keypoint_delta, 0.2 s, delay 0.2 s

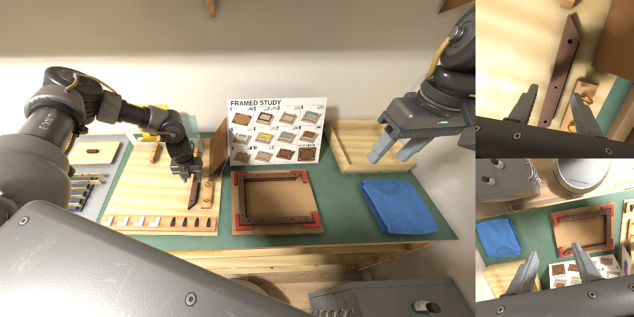R 296 302 242, 0 100 0, -100 0 -8, 50. L -188 696 435, 3 100 0, 100 -3 2, 50. Base. Head 20 52. Camera 763, 0 79 62, 100 0 0

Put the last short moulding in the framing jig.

R498499500500501500500501500 L507512498491502496491497500 B500500500 E500500
